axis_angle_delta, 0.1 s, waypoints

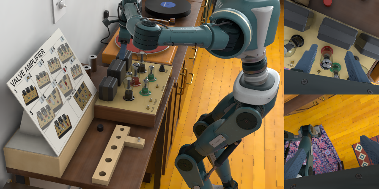R 243 -409 1073, 0 0 -100, 0 -100 0, 110. L 463 215 977, 10 4 -99, 34 -94 0, 56. Base. Camera -240 1680 1848, 32 -77 -55, -91 -41 4

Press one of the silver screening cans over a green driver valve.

right position: 0.0 0.0 -0.1
left position: 5.0 -1.1 -1.4; rotation: 0.17 -0.84 0.52 0.9
base: -0.1 0.0 0.1
